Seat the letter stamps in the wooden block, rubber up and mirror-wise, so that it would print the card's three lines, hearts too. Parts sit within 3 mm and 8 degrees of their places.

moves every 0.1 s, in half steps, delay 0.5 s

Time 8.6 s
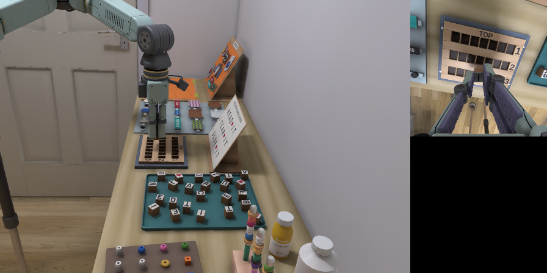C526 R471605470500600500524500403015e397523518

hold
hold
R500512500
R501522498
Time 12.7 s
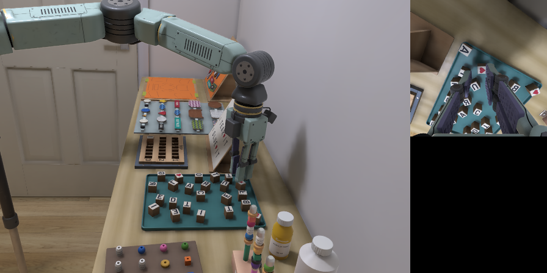C526 R526609428499600500555501417024e450535474

hold
R500512500
R500522500
R500524500
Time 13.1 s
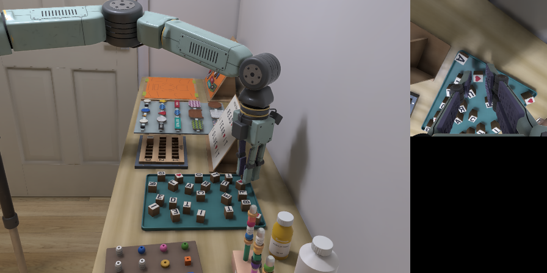C526 R530610428500600500557500418024e452536471

R500518500500498500487
R500510500
hold
hold
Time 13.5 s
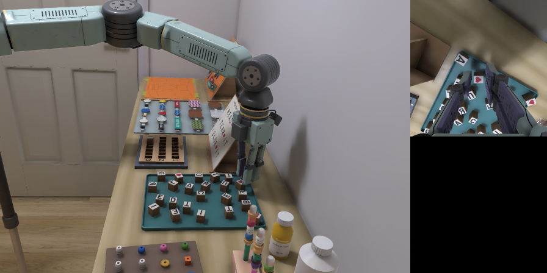C526 R530612429500600500557500418024e452536471

hold
hold
R500498500
R500488500
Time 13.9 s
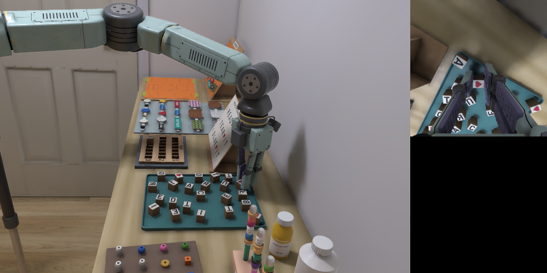C526 R530615429500600501558500418018e452538471

R500476500
R500470500
R497470501499504502500
R481478497499516502500
R460484495500532500500
